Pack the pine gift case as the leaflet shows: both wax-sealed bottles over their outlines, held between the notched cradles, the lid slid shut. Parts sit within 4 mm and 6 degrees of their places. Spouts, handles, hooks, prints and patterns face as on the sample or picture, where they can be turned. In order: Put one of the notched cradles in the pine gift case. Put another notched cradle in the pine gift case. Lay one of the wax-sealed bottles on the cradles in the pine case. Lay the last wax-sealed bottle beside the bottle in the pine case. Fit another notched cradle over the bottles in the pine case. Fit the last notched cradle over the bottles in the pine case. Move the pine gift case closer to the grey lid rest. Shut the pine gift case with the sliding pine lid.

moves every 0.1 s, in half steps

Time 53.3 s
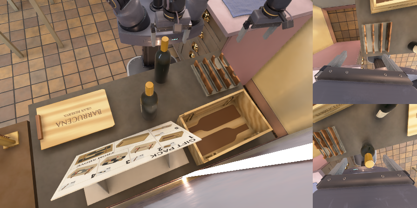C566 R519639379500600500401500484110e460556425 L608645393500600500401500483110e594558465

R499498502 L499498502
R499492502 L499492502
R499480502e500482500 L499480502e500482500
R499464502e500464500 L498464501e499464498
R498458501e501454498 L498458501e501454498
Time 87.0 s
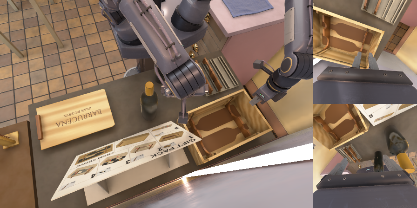C566 R531641326518592534402518502110e477563365 L604661328499600499581501559022e613579406

R470510432528524488500 L495422585502462501500
R461512443528524488500 L498424586502462501500
R453514451528524488500 L498422588502460501500
R446516464528524488500 L500424585501460502500
R440520472530524487500 L502424585502460499500
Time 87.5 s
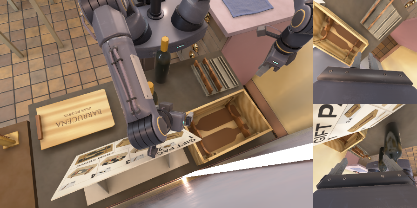C566 R520645309539576552409525532110e472578350 L604639351498600499552502585022e609562428

R434524480529522485500 L504426584502460499500
R430528489529522485500 L502430580502462499500
R429534500529522485500 L502444566502464499500
R427540508530522487500 L500456550501468498500
R430544516529522485500 L500476527502478499500
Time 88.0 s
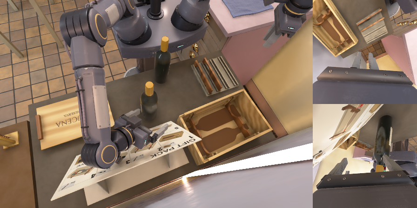C566 R502653306559554560421524556110e458590343 L604623369500600500521501598022e600552447

R429550521529522485500 L501490512500486500500
R435554527529522485500 L501498504
R441558534529520485500
R450560537529520485500
R457562537529522485500
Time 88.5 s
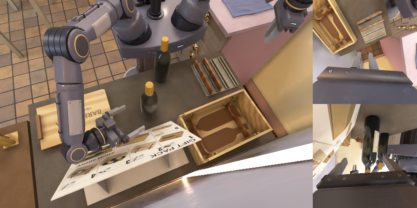C566 R485668313577529558437515576110e443602341 L604622371500600500515500599022e599552449

R471556536527520484500
R480552533529520483500
R491538527527518486500
R499524519521516488500
R503510512514512492500
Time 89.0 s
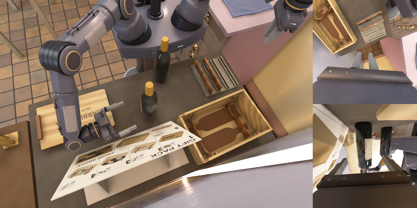C566 R480680320588504547453503588110e434615341 L604622371500600500515500599022e599552449

R504504505511508495500
hold
hold
hold
hold
R501498504
